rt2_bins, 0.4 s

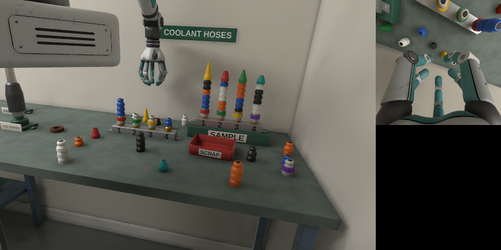R 565 408 1071, 0 0 -100, -12 99 0, 46, tips 0 -31 147, 30 -10 146, 18 25 147, -18 25 147, -29 -9 146. Base. Camera -7 -459 1231, 64 69 -33, 75 -66 6

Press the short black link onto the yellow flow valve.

0 128 128 128 128 128 128 182 128 128 128 128 128 128 128 128 128 128 128 128 128 128 128 164 109 139
